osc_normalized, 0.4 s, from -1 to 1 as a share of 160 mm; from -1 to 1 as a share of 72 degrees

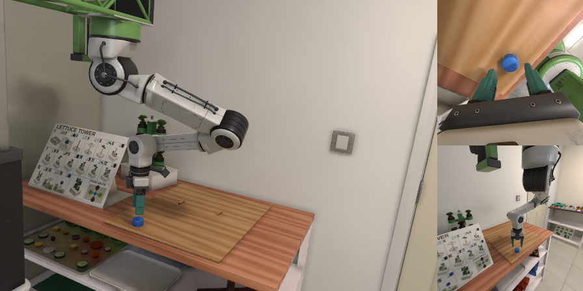R 460 -10 73, 0 0 -100, -70 -71 0, 55. Base. Camera -458 -707 570, 89 40 -21, 43 -90 10

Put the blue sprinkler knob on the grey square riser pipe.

[-0.005, -0.004, -0.028, 0.002, -0.002, -0.008, -0.18, 0.000, 0.000, 0.000]
